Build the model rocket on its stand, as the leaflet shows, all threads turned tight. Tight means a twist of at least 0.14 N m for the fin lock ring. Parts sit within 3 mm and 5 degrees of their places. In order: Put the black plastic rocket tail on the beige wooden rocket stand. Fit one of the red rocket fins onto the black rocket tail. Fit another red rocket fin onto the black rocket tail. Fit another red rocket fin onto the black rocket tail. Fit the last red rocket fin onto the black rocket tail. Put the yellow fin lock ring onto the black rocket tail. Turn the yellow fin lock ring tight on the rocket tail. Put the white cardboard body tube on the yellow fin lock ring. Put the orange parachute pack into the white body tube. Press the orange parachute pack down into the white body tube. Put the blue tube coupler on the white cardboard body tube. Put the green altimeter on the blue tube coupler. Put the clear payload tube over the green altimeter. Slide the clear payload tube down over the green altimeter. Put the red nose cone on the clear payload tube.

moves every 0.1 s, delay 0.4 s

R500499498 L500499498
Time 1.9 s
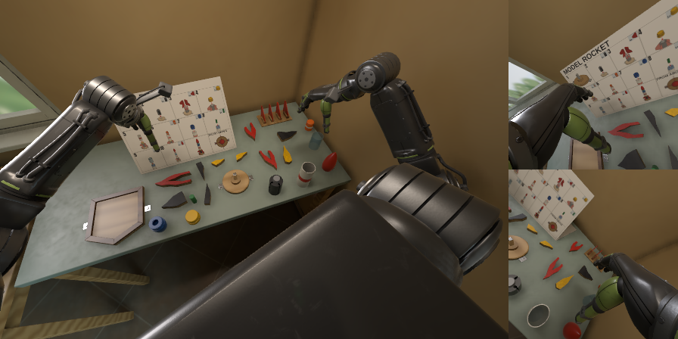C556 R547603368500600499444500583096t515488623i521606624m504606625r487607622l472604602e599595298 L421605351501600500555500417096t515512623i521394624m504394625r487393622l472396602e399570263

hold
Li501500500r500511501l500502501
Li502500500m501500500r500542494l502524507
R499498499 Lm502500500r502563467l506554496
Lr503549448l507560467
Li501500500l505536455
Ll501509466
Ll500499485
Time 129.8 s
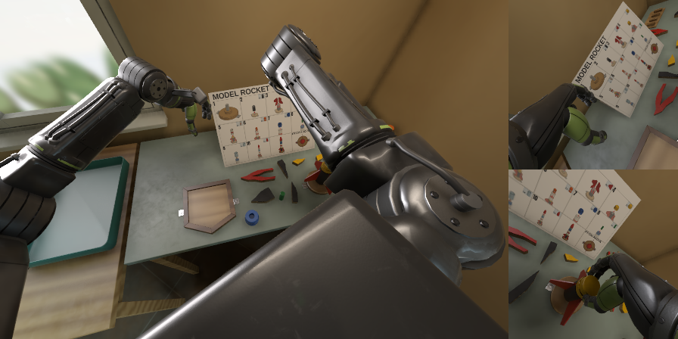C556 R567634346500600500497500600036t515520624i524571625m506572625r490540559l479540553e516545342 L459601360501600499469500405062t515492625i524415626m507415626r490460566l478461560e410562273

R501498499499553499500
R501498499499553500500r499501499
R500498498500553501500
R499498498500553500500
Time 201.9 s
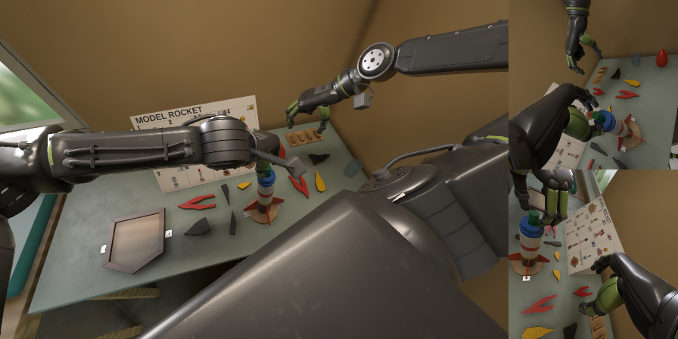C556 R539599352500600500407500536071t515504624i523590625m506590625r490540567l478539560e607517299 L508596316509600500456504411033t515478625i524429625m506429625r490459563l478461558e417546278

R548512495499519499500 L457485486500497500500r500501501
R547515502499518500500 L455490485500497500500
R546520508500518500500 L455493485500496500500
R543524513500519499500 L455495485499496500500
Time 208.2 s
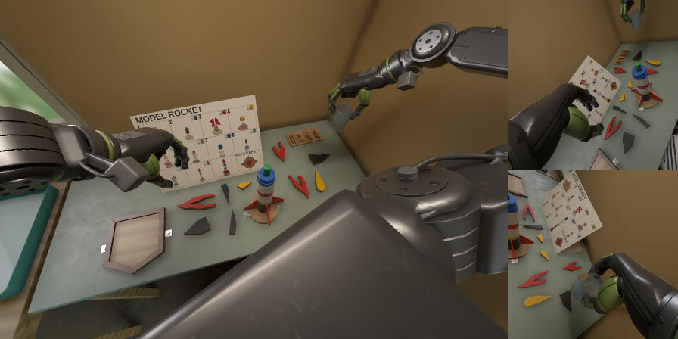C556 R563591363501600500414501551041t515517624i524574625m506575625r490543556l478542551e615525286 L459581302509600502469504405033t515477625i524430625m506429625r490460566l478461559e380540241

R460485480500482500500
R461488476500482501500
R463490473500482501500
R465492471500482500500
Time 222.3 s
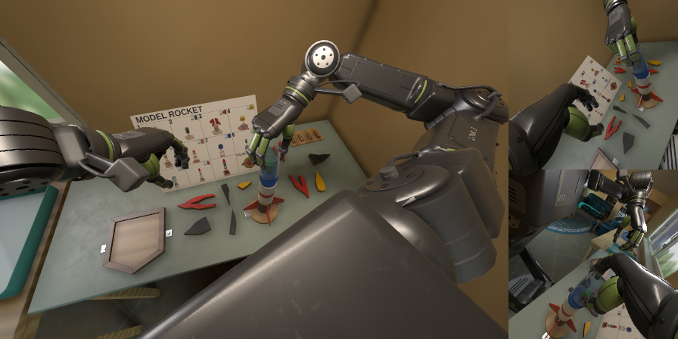C556 R509589317492596472418478448042t516517624i523573626m505575625r490543556l478542551e599561321 L459581302509600502469504405033t515477625i524430625m506429625r490460566l478461559e380540241

hold
hold
hold
hold
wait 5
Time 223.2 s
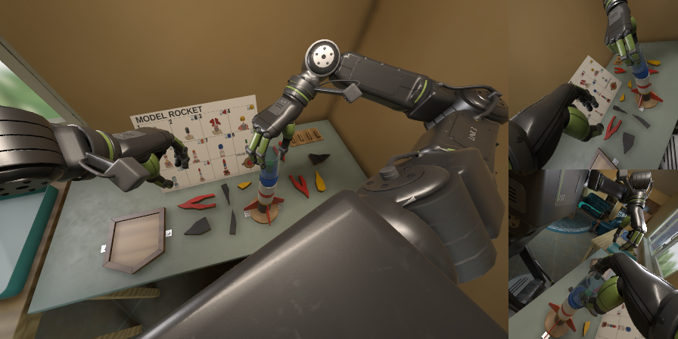C556 R509589317492596472418478448042t516517624i523573626m505575625r490543556l478542551e599561321 L459581302509600502469504405033t515477625i524430625m506429625r490460566l478461559e380540241

R499500497503500500500
R499501495505500500500
R499501494506500501500
R498501495506500501500
R498502496505500500500
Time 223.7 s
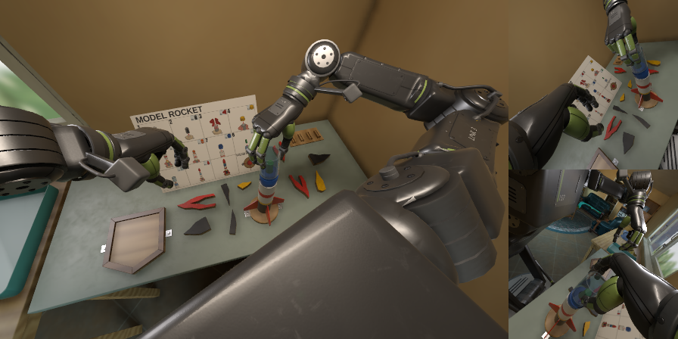C556 R509589317492596472418478448042t516517624i523573626m505575625r490543556l478542551e599561321 L459581302509600502469504405033t515477625i524430625m506429625r490460566l478461559e380540241

R498502497504500500500
R499502497
R500502498
hold
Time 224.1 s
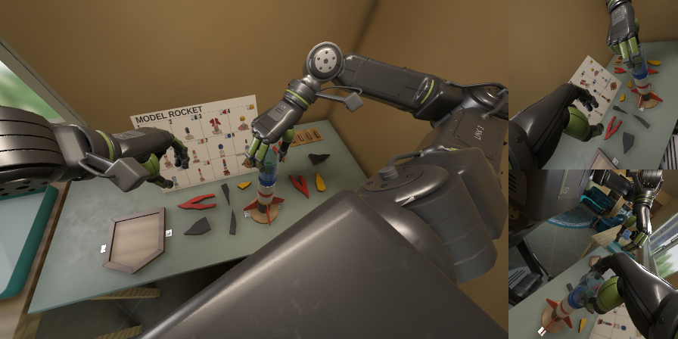C556 R508590316492598480418482446042t516517624i523573626m505575625r490543556l478542551e601558320 L459581302509600502469504405033t515477625i524430625m506429625r490460566l478461559e380540241

hold
hold
hold
hold
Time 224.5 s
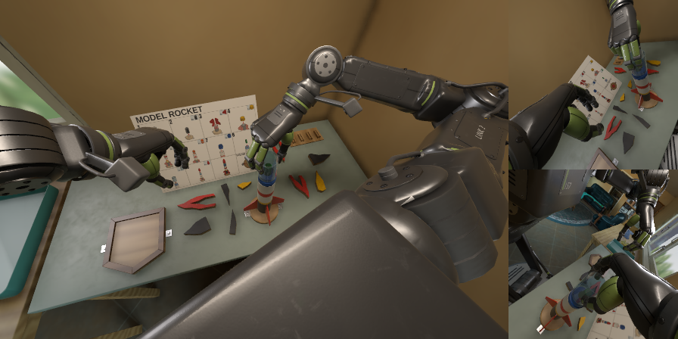C556 R508592316492598483418483446042t516517624i523573625m505575625r490543556l478542551e601558319 L459581302509600502469504405033t515477625i524430625m506429625r490460566l478461559e380540241

Rt501518497i499491499m500491498 L503501500499499496500t500511500i500488500m500489500
Rt499500500i500499500m500499500 L507505502497497491500t500519500i500480500m500481500
Rt500498500i500502500m500502500 L509508504496496488500
Rt500497500i500504500m500504500 L511509504496495487500
Rt500492500i500511500m500510500r500499502l500499501 L512510504496494485500
Rm501510500r500497503l501498505 L512510504497495485500
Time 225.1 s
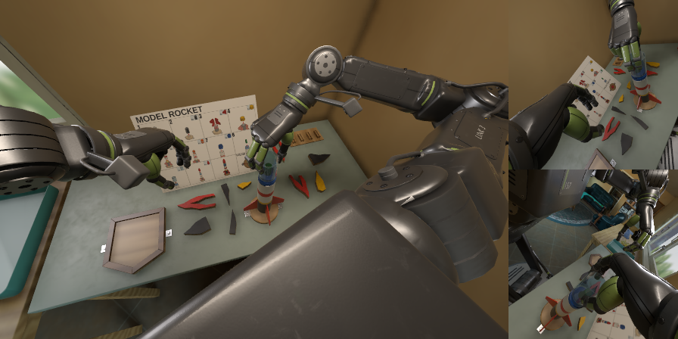C556 R508592316492598483418483446043t516516624i523574626m505575625r490543556l478542551e601558319 L461581302513599500471504405045t515483625i524423626m506422625r490460566l478461559e380540242

Rt499497500i500505500m501504500r500499505l500499503 L511511504497495485500
Rr500499503l501498503 L511511504497495485500
Rt499502500r500500502l501498503 L511511504498494485500
Rr500500502 L512511504498494485500
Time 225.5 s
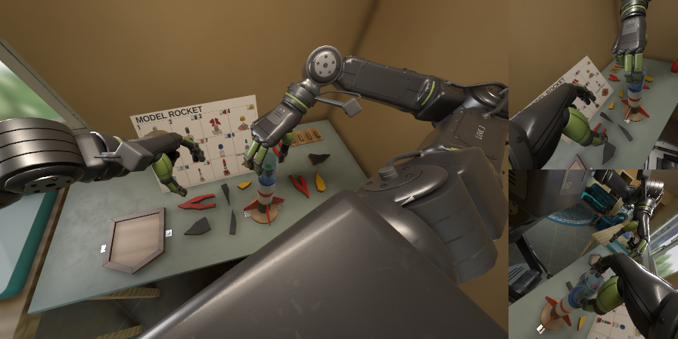C556 R508592316492598483418483446058t516509625i524582626m505583625r490542557l478541552e601558319 L466586304533594495479503402071t515496625i524410625m506410625r490460566l478461559e380548242

R500499498502500499500r500500502 L512511504498495485500
R499498498504500498500r500500502l500500502 L512511504498495485500
R499497498505500497500r500500502 L512511503499495485500
R499497498505500497500r500500502 L512512503499495485500
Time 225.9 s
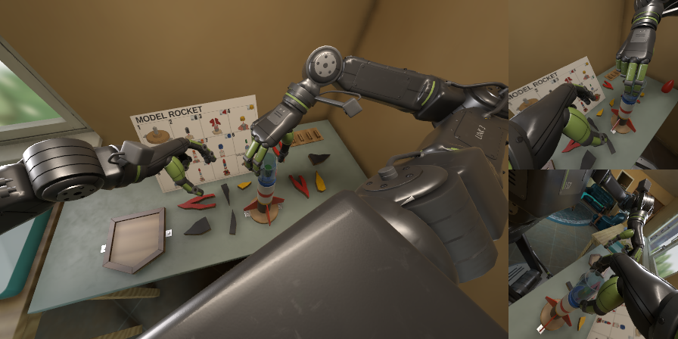C556 R508592316492598483418483446061t515509625i523585626m506584625r490541561l479539557e601558319 L472590307554584495487502401071t515496625i524410625m506410625r490460566l478461559e380558242

R499498498505499497500r500500502l500501501 L512512503500495485500
R499498498505499497500 L512512503500495485500
R499498498505500497500 L512512503500494484500
R499498498505500497500 L513512503500494484500
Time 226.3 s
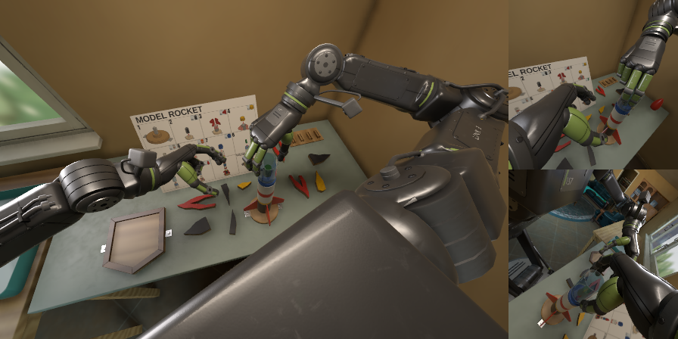C556 R508591316495599489417489445060t515509625i523585626m506584625r490541564l479538559e600559320 L479595309572570497495501400071t515496625i524410625m506410625r490460566l478461559e382570240

R499498498505500497500 L513512503501495485500
R499498498505500498500 L513512504501495485500
L512512503501494485500
R500498499501500499500 L512512502501494486500
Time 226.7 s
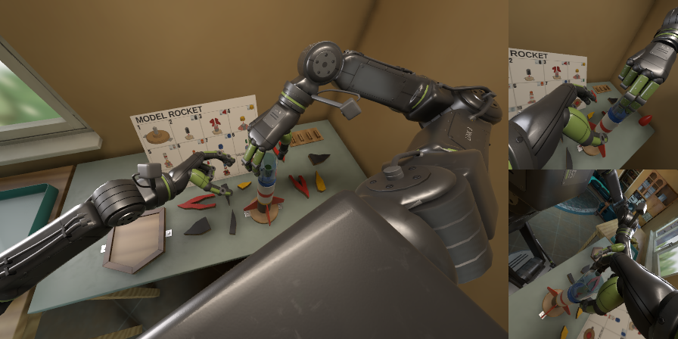C556 R508591316499600496417497444060t515509625i523585626m506584625r490541566l478539560e598561322 L485599311586551503504500400071t515496625i524410625m506410625r490460566l478461559e386584236

L511509502502496488500
L508507502502497490500
L504504501
R499499498 L501501499500499499500
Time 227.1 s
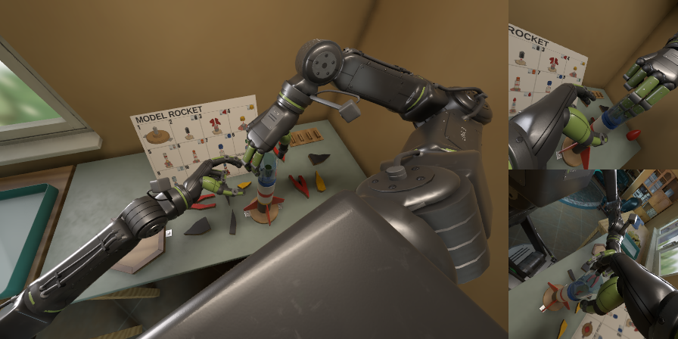C556 R508591316502600501417502444060t515509625i523585626m506584625r490541566l478539560e596562324 L491604314595530511512500401071t515496625i524410625m506410625r490460566l478461559e394599231

hold
hold
hold
hold
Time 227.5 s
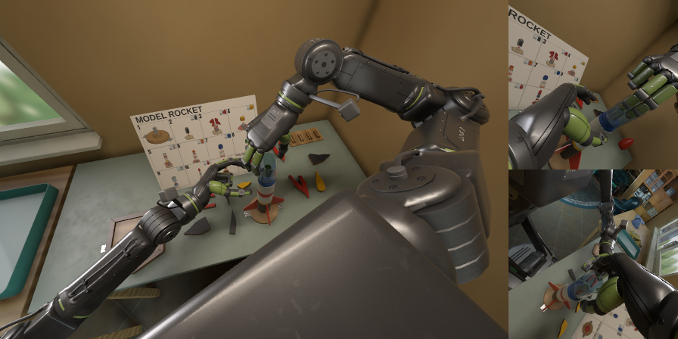C556 R508591316503600501417503444060t515509625i523585626m506584625r490541566l478539560e595563324 L494606315597519515515500401071t515496625i524410625m506410625r490460566l478461559e401607227

hold
R500499498 L500498499
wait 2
R500499498
hold
Rt500504500i500497500m500495500 L501499498t500496500i500505500m500505500
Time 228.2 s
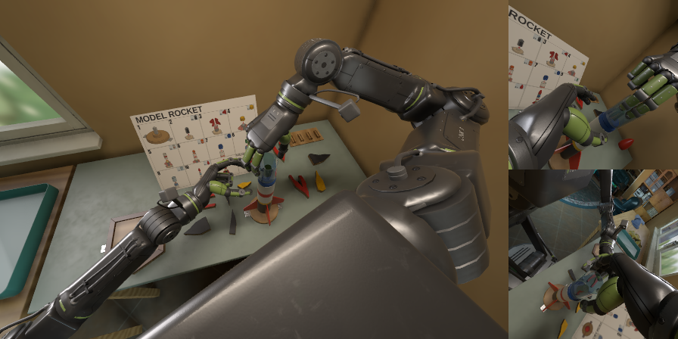C556 R508591316503600501417503444060t515509625i523585626m506584625r490541566l478539560e595563324 L494606315597519515516499401071t515496625i524410625m506410625r490460566l478461559e401608227

R498500496502500499500 L508501499
R497501493505500499500t500504500i500497500m500495500 L516503501i500505500m500505500
Rt500504500i500496500m500495500 L521504502t500497500i500503500
Rt500504500i500495500m500495500 L522504501t500497500
Rt500504500i500495500m500495500 L520504501t501494500i500504500m500504500r500500499
Rt500499500i500494500m500499500 L517503501t500499500i500501500m500501500r500500501
